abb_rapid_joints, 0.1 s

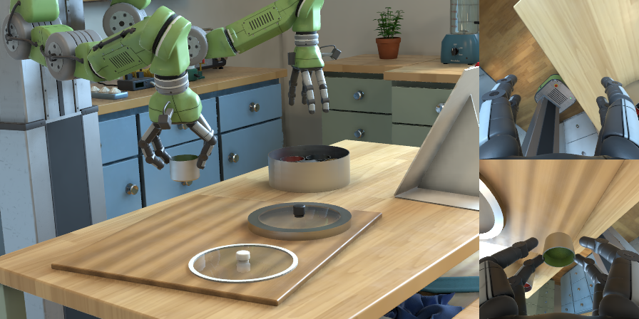R joints 20 -21 86 40 126 158 -103, 442 -271 121, -11 28 -96, -94 -34 1, 60, tips 18 -38 139, 18 38 139, -18 32 148, -18 -34 148. L joints 25 -23 79 58 117 151 -134, 431 360 127, -1 0 -100, 69 -73 0, 126, tips 18 74 147, 18 -74 147, -18 -74 147, -18 74 147. Torso joints 782. Base. Camera 1224 -1503 446, -46 86 -22, 89 46 -5
T_ROB_R: MoveAbsJ [20.2,-20.7,86.3,39.8,125.8,157.7,-103.3], vmax, fine, tool0;
T_ROB_R: g_MoveTo 60.2;
T_ROB_R: Set_thumb [18.4,-38.4,139.0];
T_ROB_R: Set_index [18.4,37.8,138.6];
T_ROB_R: Set_middle [-18.4,32.3,148.1];
T_ROB_R: Set_ring [-18.4,-33.6,147.8];
T_ROB_L: MoveAbsJ [24.8,-23.4,79.1,58.0,117.1,151.0,-134.1], vmax, fine, tool0;
T_ROB_L: g_MoveTo 126.1;
T_ROB_L: Set_thumb [18.4,74.0,146.6];
T_ROB_L: Set_index [18.4,-74.1,146.5];
T_ROB_L: Set_middle [-18.4,-74.1,146.5];
T_ROB_L: Set_ring [-18.4,74.1,146.5];
Set_torso [782.4];
Set_base [0.0,0.0,0.0];

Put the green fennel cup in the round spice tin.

T_ROB_R: MoveAbsJ [15.1,-19.8,87.6,37.1,125.5,157.2,-107.2], vmax, fine, tool0;
T_ROB_R: g_MoveTo 60.3;
T_ROB_R: Set_index [18.4,38.1,138.6];
T_ROB_R: Set_middle [-18.4,22.8,146.4];
T_ROB_R: Set_ring [-18.4,-24.5,146.7];
Set_base [0.1,0.1,0.0];
